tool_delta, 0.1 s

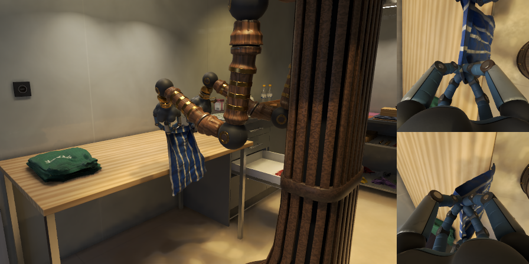R -27 311 1567, -31 90 31, -4 31 -95, 11, tips 0 -16 174, 12 1 172, -1 15 173, -14 -3 173. L -156 311 1433, -1 81 59, 100 0 2, 2, tips 0 13 176, 9 -1 172, -2 -8 172, -10 5 174. Base. Camera 1319, 0 22 98, 100 0 0

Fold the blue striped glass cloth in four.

R490489518498502500489t500522485i470499477m501469478r530502477 L506484517498499500498t500476482i471500476m502530476r533495473 B500500500
